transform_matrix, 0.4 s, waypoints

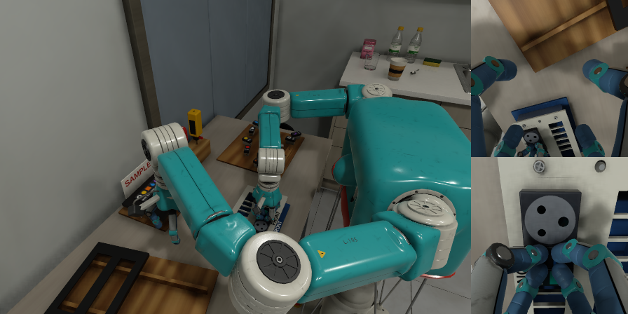R 342 49 74, 1 -1 -100, 56 -83 1, 10, tips 0 -11 122, 12 0 122, 0 12 122, -11 0 122. L 516 274 247, 0 0 -100, 96 26 0, 76, tips 0 45 123, 44 0 123, 0 -45 123, -44 0 123. Base. Camera 291 684 757, 18 -79 -59, -98 -22 0
right matrix: 0.831 0.556 0.015 0.342 0.556 -0.831 -0.006 0.049 0.009 0.013 -1.000 0.074; gripper: 0.010; thumb: 0.000 -0.011 0.122; index: 0.012 0.000 0.122; middle: 0.000 0.012 0.122; ring: -0.011 0.000 0.122
left matrix: -0.265 0.964 -0.002 0.516 0.964 0.265 -0.003 0.274 -0.002 -0.003 -1.000 0.247; gripper: 0.076; thumb: 0.000 0.045 0.123; index: 0.044 0.000 0.123; middle: 0.000 -0.045 0.123; ring: -0.044 0.000 0.123
base: 0.000 0.000 0.000

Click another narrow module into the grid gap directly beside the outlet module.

right matrix: 0.846 0.534 0.007 0.348 0.534 -0.845 -0.012 0.027 -0.001 0.014 -1.000 0.090; gripper: 0.060; thumb: 0.000 -0.042 0.122; index: 0.041 0.000 0.123; middle: 0.000 0.037 0.123; ring: -0.038 0.000 0.123
left matrix: -0.265 0.964 -0.004 0.518 0.964 0.265 -0.004 0.275 -0.002 -0.005 -1.000 0.246; thumb: 0.000 0.044 0.123; ring: -0.045 0.000 0.123
